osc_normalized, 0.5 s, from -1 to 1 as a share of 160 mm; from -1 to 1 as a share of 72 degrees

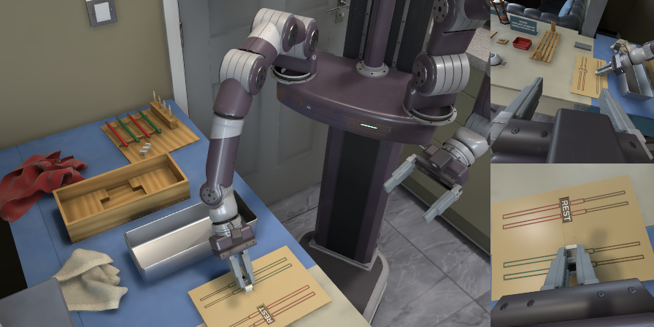R 565 -52 31, 29 51 -81, 87 -49 0, 17. L 383 232 276, 79 -40 -47, -44 -90 2, 94. Base. Camera 1156 295 971, -66 -38 -65, -50 86 0

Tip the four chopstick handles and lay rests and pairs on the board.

[-0.010, 0.007, -0.010, 0.000, 0.000, 0.000, 1.00, 0.000, 0.000, 0.000, 0.000, 0.000, 0.000, -1.00, 0.000, 0.000, 0.000]
